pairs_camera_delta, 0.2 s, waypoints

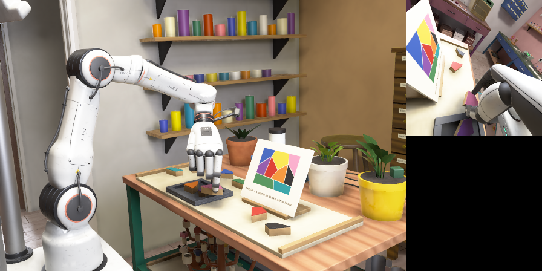R 36 151 1286, 5 98 20, 3 20 -98, 19, tips 21 37 176, 22 93 178, 9 62 96, -14 57 86, -30 57 77. Base. Camera 483, -4 -98 -20

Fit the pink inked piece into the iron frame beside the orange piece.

position x=-16 y=-16 z=+50 rotation rx=-0.2 ry=-6.7 rz=-1.3 grip=-14 thumb thumb_x=+1 thumb_y=+9 thumb_z=-2 index index_x=+1 index_y=-9 index_z=-2 middle middle_x=+0 middle_y=+0 middle_z=-4 ring ring_x=+0 ring_y=+1 ring_z=-4 little little_x=+0 little_y=+1 little_z=-3 | base forward=+0 left=+0 turn_left=+0.0
